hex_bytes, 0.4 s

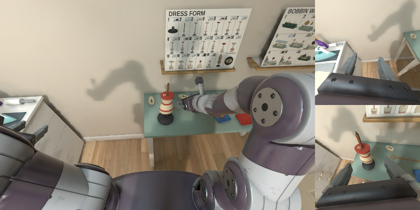R 128 493 438, -32 65 69, 91 1 41, 94. L -451 434 248, -18 53 83, 93 37 -4, 61. Base. Camera 804, 0 77 63, 100 0 0

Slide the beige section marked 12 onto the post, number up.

8048007FB8008008000117FD7FB803800800800599A1038A800
